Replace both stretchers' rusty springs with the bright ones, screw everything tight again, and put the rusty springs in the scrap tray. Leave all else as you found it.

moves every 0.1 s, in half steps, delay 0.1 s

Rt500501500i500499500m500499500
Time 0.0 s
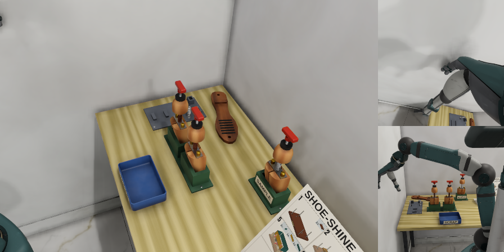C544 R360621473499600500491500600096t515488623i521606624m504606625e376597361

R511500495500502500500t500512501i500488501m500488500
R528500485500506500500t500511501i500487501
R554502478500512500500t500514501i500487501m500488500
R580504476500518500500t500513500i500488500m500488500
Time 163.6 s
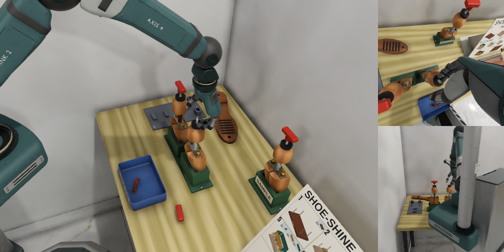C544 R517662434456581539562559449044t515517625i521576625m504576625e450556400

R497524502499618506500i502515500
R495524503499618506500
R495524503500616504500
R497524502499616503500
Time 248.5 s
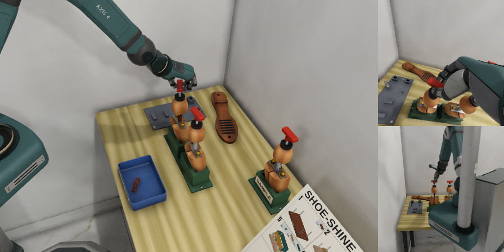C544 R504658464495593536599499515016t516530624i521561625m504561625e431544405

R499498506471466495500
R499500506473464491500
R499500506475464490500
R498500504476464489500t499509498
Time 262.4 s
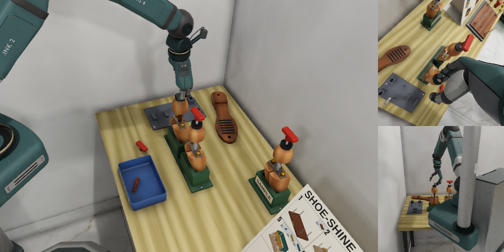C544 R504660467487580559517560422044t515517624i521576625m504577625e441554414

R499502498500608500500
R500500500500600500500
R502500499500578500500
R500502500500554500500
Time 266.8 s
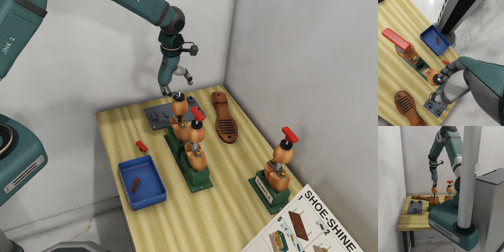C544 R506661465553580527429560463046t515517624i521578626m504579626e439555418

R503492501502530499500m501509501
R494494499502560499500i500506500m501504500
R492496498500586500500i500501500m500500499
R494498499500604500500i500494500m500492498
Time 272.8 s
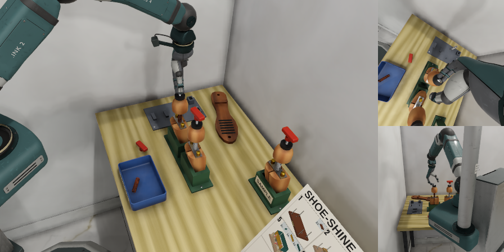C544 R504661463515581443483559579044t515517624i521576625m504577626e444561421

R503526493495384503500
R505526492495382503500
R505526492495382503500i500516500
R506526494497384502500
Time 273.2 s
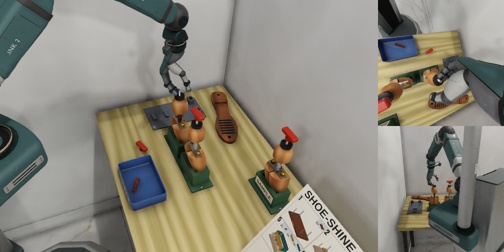C544 R505661463554580473430561538044t515517624i521576626m504577626e441558421

R507526496497386502500i500516500
R508526497498394501500m500515501
R507522500498416501500
R506518501500442500500m500515502
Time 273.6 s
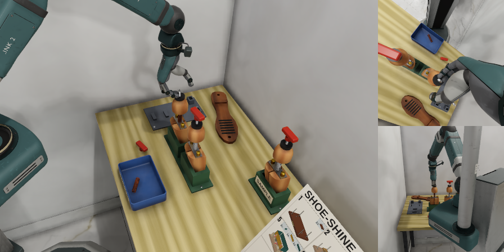C544 R506661464557580518424560476044t515517624i521576625m504577625e440555418

R508506505500470500500
R508494505500496500500m500513502
R503492501500530500500m500509501
R495494496502560499500i500506500m500504500
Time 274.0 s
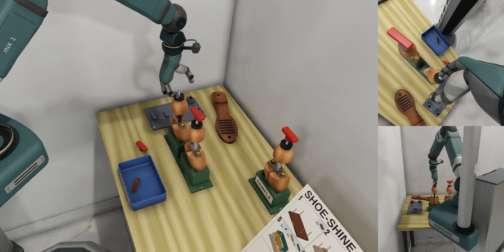C544 R507659465554580526428559465054t515517624i521586626m504586627e439555417

R492496498501586497500i500501500m500499500
R494498499500604500500i500497500m500492499
R498500501500612500500i500489500m500489499
R498502501500616500500i500489500m500491499
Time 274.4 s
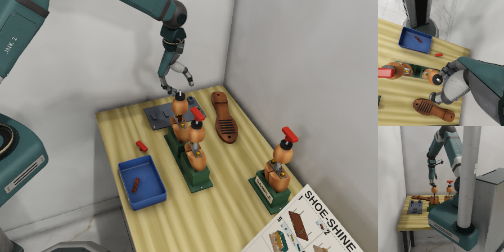C544 R506658463558580487422560517053t515517624i521587626m504584626e439556419

R496502500500616500500i500491499
R498502501500616500500m500497499
R499502503500614500500
R499502503500616500500
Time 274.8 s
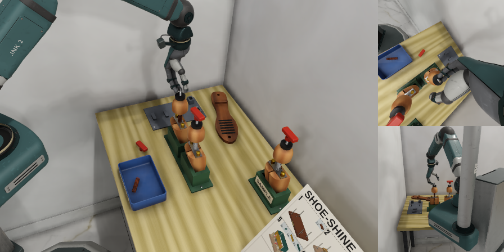C544 R505659462528580447462560570044t515517624i521576625m504577625e442559421

R498502501500616500500
R500502500500614500500
R501502502500614500500
R501502502500616500500
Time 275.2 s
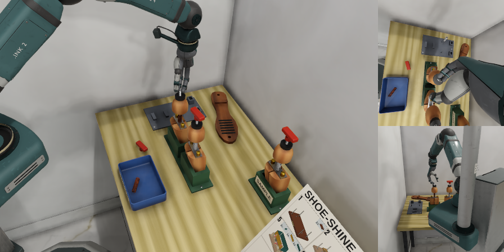C544 R503659462478579443528561574044t515517624i521576625m504576625e445562420

R501502502499616498500
R501500502501616497500
R503500501501614497500
R503500501500614500500
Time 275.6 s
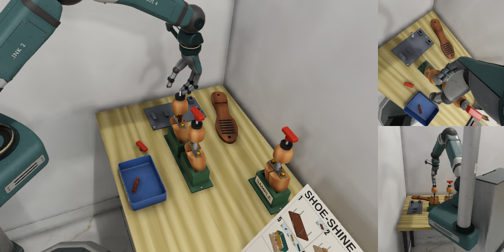C544 R502659464443580479575560528044t515517624i521576625m504576625e446561418

R503502501500616500500
R503502501500616500500
R502500499500614500500
R502500499500614500500
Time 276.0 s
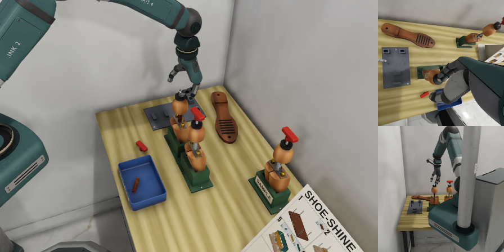C544 R502660466447580529570560461044t515517624i521576625m504576625e444557415

R502502499500616500500
R499502498500616500500
R501500497500616500500
R501502497500614500500
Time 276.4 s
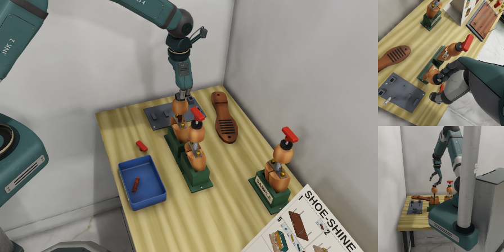C544 R504660467487580559517560422044t515517624i521576625m504576625e441554414

R501502497500610500500
R500500500500600500500
R499500498498578501500
R499502498498552501500
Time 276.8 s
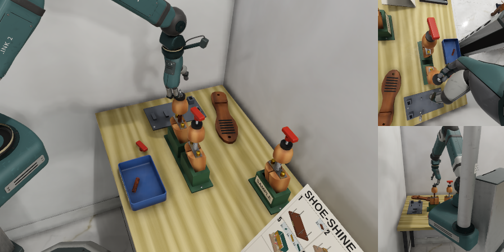C544 R506660466532580551458560432044t515517624i521576625m504576625e439553415

R500502500500526500500
hold
R500498500
R500498500500500500500
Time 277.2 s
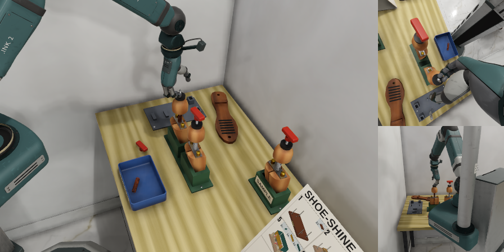C544 R506660466540580545447560440044t515517624i521576625m504576625e439553416

hold
R500502500
R500510500
R502518499
R502520499500498500500
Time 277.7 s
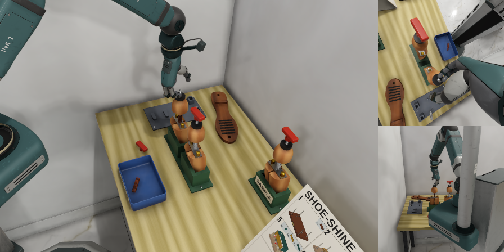C544 R506661466540580545447560440044t515517624i521576625m504576625e439553416

R500522500500492500500i500502501m500502501
R501520502500470500500
R502518503500446500500i500507502m500508502
R503516505500418500500i500509502m500510503
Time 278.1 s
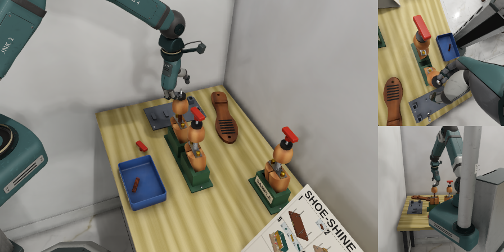C544 R506662465536580549453560436037t515517624i521570624m504569623e440554416

R503516505500398500500i500511502m500512503
R503516505500388500500i500513502m499513503
R501516506500384500500i500514502m499514503
R499518506500382500500i501515502m499515503
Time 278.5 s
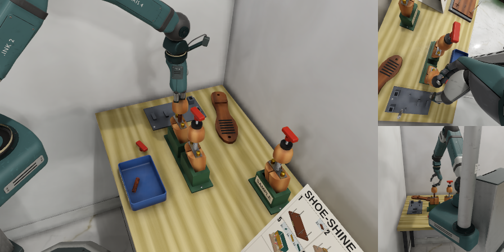C544 R505662466497580560505560420038t515517624i521570624m504570623e442555415

R496518505500384500500i501515502m500516504
R494520506498384501500i501516501m500516503
R493520504498382501500i501516501m500517503
R493522504498382501500i501517501
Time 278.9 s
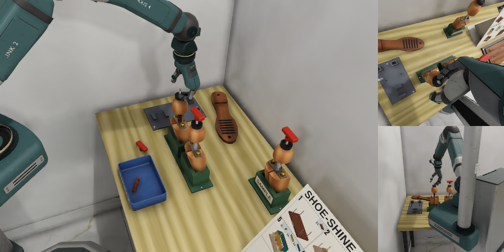C544 R503662466453580537563560451040t515517624i521572625m504572624e445557415

R492522503498382501500m499517503
R491522501497384502500i501516501
R490524499497382502500i501516501m499517503
R492524498495382503500i501516501
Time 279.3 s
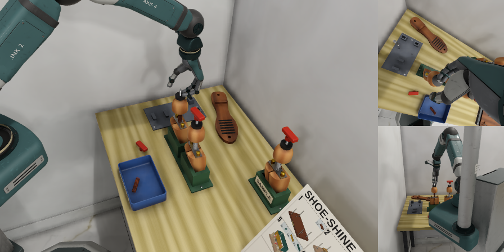C544 R502661465442581489579559517042t515517624i521574625m504575625e447561417

R492524495496384505500i501517501
R492526495496384505500
R493526493496384505500m499516502
R495526492496382505500i501517500
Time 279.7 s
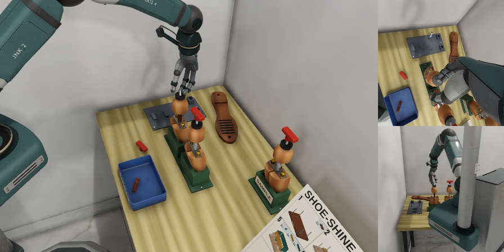C544 R503661463472581449541558570043t515517624i521575626m504576626e446562420

R496526490496382505500m499516502
R499526491495382503500
R501526490495384503500
R502526492495384503500
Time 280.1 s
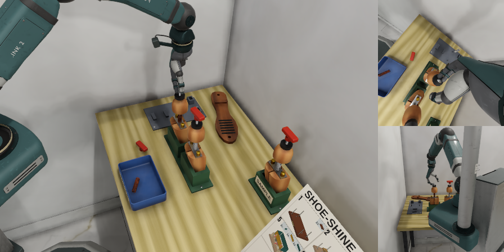C544 R504661463522580445474559576044t515517624i521576625m504576626e444561421

R503526493495384503500
R506526494495384503500
R506526494497384502500
R507526496497386502500i502517500
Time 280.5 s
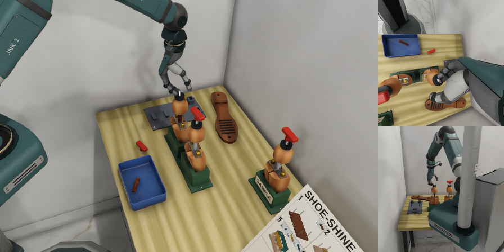C544 R506661463557579479426561530044t515517624i521576625m504576626e441557420

R508526497498394501500
R507524500498418501500
R507518500498444501500
R509506504500472500500
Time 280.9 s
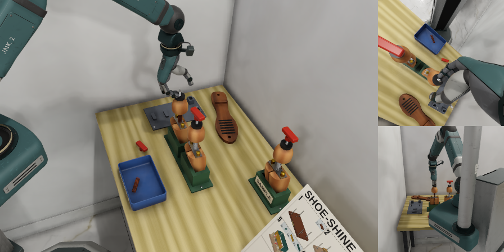C544 R506661465556580521425560471045t515517624i521577625m504577626e439555418

R509496504502498499500
R503494501502530499500i501511500m499510501
R493496497500560500500i501505500m499505500
R492498498500586500500i500501500m499500499
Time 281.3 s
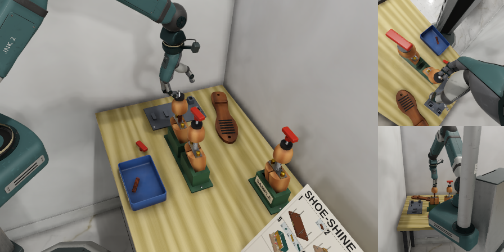C544 R507659465555580523426560469055t515517624i522588626m504587627e439554417

R494498499502604499500i500496500m500496499
R497500499502614499500i499490500m501491499
R497502499500616500500i499488500m501490499
R498502501500616500500m501492499
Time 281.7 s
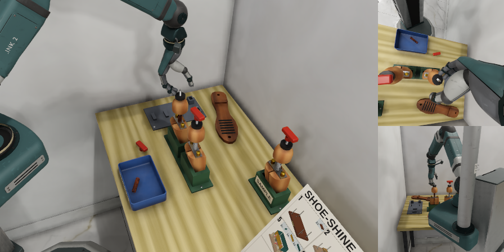C544 R506658463557580480425560526053t515517624i522585626m503585626e440556419

R499502503500614500500
R498502501500614500500
R499502503500616500500
R499502503500616500500
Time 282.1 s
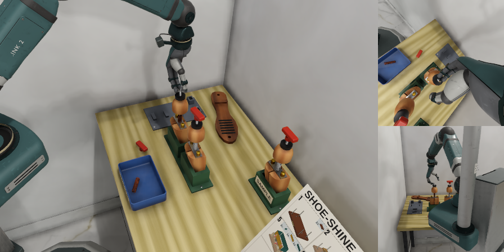C544 R504659462523580444470560574045t515517624i521577626m504577625e443560421

R501502502500616500500
R501500502500616500500
R501502502500614500500
R501502502500614500500
